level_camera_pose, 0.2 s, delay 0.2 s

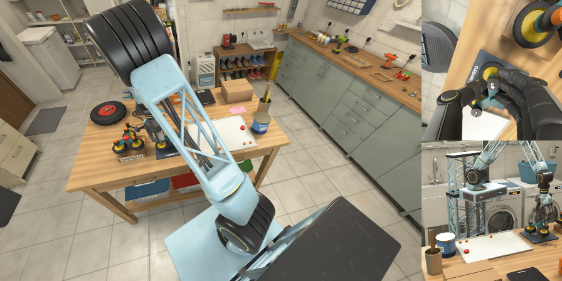R -299 716 623, 0 100 0, -62 0 79, 23, tips 0 -22 176, 30 19 177, 0 25 179, -30 19 177. Camera 1711, 0 76 65, 100 0 0
R425679406500600500438500579023t500500500i500500500m500500500r500500500

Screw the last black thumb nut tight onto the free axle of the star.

R425679405500600500513501599008t500506498m500491498
